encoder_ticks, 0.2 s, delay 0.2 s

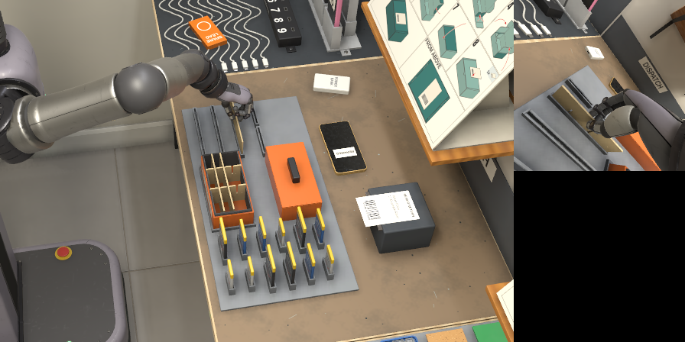R joints 120 16 47 103 70 49 -83, 535 14 57, 0 0 -100, 100 0 0, 4, tips 13 31 105, 20 48 106, 6 47 106, -8 34 55. Torso joints 696. Base. Camera 280 -1317 1433, 15 64 -76, 98 -19 3
3419,2226,2588,3214,2848,2608,1102,4,13,31,105,20,48,106,6,47,106,-8,34,55,696,0,0,2048

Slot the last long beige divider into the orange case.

3441,2235,2598,3217,2879,2615,1075,0,13,40,101,19,43,104,5,42,103,-8,34,53,696,0,0,2048
